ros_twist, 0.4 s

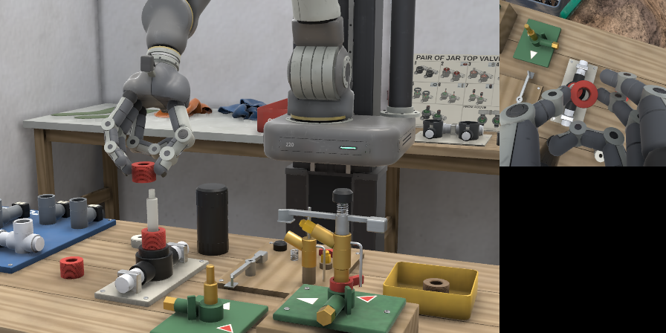R 575 -152 202, 54 8 -84, 18 -98 3, 33, tips 0 -28 176, 30 32 178, 0 29 180, -30 -25 119. Camera 1680 459 456, -91 -35 -21, -36 93 -1

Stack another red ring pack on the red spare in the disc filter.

twist: {linear: {x: 0.019, y: 0.039, z: -0.001}, angular: {x: -0.02, y: -0.01, z: 0.09}}
gripper: {position: 0.019}
thumb: {thumb_x: 0.000, thumb_y: 0.000, thumb_z: 0.000}
index: {index_x: 0.000, index_y: 0.000, index_z: 0.000}
middle: {middle_x: 0.000, middle_y: 0.000, middle_z: 0.000}
ring: {ring_x: 0.000, ring_y: 0.000, ring_z: 0.000}
